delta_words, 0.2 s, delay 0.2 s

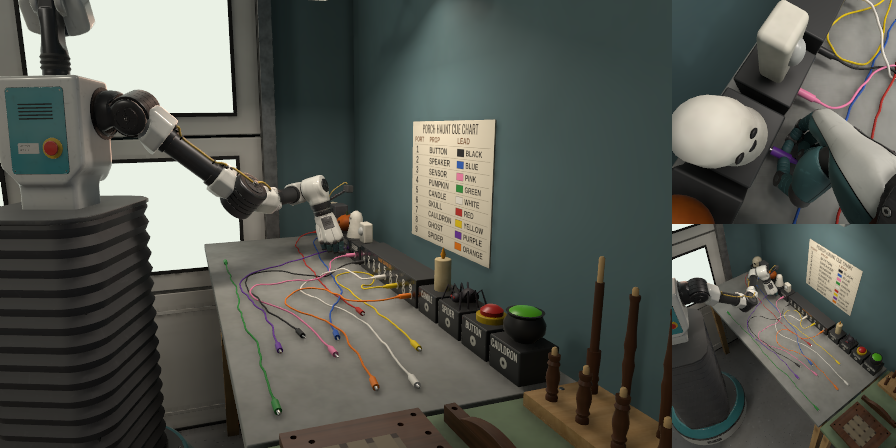R 0 405 1618, 12 85 51, 28 47 -84, 0, tips 17 36 106, 19 56 108, 7 45 63, -10 43 56, -22 42 51. Base. Camera 419, 0 19 98, 100 2 0

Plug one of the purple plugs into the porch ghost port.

R right 10 up 4 away 3 cw 4 tipright 1 open 1t505525483i505477482m500500499r500500499l500500500 B500500500
